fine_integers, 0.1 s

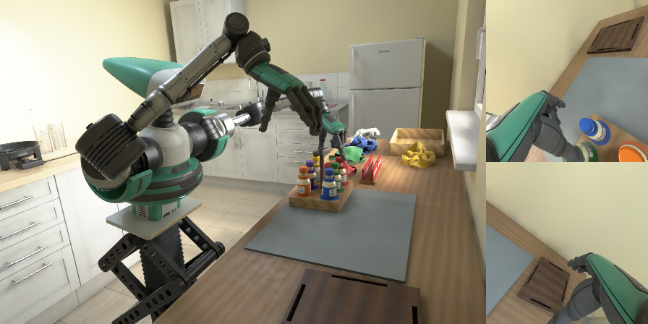R 535 -142 380, -1 0 -100, 100 0 -1, 96, tips 15 -12 123, 21 106 124, 4 106 125, -13 107 122, -28 104 102. L 506 316 198, 0 0 -100, -88 48 0, 63, tips 13 6 125, 15 -101 125, 7 -43 74, -10 -40 66, -21 -39 60. Base. Camera 789 -793 509, -48 84 -27, 88 47 -8
53469,-14173,37987,-22157,-22159,58,9600,1495,-1203,12307,2111,10564,12424,395,10632,12533,-1254,10668,12163,-2814,10436,10223,50608,31552,19833,-16062,26995,-85,6270,1323,579,12477,1490,-10063,12534,653,-4320,7428,-997,-4022,6566,-2120,-3926,5963,0,0,0

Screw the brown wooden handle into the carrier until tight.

53370,-14149,38030,-22164,-22167,49,9600,1492,-1200,12307,2112,10562,12425,393,10631,12533,-1256,10666,12164,-2815,10434,10224,47950,33431,19811,-17455,26121,-148,6397,1512,680,12451,1492,-10077,12539,656,-4326,7360,-1000,-4025,6581,-2127,-3922,5934,-13,-5,-2
